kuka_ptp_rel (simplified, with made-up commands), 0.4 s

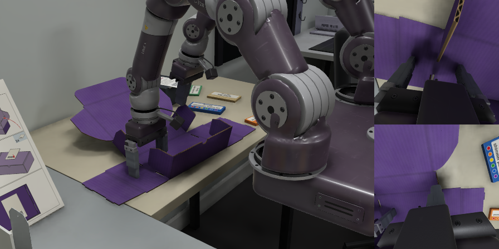R joints -11 27 26 87 -7 24 16, 534 -110 100, 27 0 -96, 1 -100 0, 0. L joints -10 37 25 92 0 26 9, 457 119 15, 0 0 -100, -1 -100 0, 90. Torso joints 650. Base. Camera -216 809 543, 57 -72 -40, -79 -62 -1

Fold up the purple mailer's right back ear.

R: PTP_REL {A1 -1.15, A2 -6.70, A3 6.00, A4 7.09, A5 -9.23, A6 -9.69, A7 10.10}
L: PTP_REL {A1 0.04, A2 0.02, A3 0.02, A4 -0.04, A5 0.00, A6 -0.15, A7 -0.13}
L: GRIP(90.5)
